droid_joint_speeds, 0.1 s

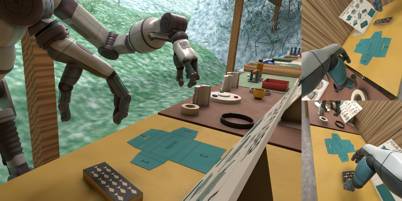R joints 43 13 -27 115 32 -94 -5, 625 9 146, 0 -2 -100, 69 72 -2, 92, tips 22 2 153, 30 115 155, 6 114 154. L joints 20 54 3 110 64 -67 -21, 626 456 141, 12 7 -99, -84 55 -6, 29, tips 24 -24 141, 24 -92 138, 9 -54 92. Torso joints 524. Base. Camera 1030 -337 335, -55 78 -28, 81 59 5

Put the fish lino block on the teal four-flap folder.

[0.17, 0.10, 0.00, -0.48, 0.57, 0.18, -0.74, 0.23, 0.000, 0.000, 0.000, 0.000, 0.000, 0.000, 0.000, 0.000, 0.000, 0.50, -0.21, -0.49, -0.36, 0.03, 0.05, -0.51, 0.74, 0.006, -0.044, -0.029, 0.003, 0.025, 0.006, 0.000, 0.004, -0.011, 0.000, 0.000, 0.000, 0.00]
